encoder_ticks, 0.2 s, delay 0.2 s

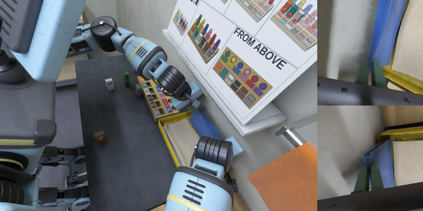R joints 132 52 -96 94 -107 57 -44, 688 -287 931, 64 13 -76, -76 0 -65, 7. L joints 138 -2 -105 67 -107 60 -15, 688 -87 934, 64 -15 -75, -76 -1 -64, 8. Torso joints 312. Base. Camera 348 -407 1440, 29 58 -77, 93 -35 9
3555,2640,959,3116,829,2691,1545,7,3619,2025,854,2807,833,2728,1878,8,312,0,0,2048

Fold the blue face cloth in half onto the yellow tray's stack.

3556,2644,959,3123,827,2692,1548,4,3620,2028,854,2813,832,2729,1882,8,312,0,0,2048
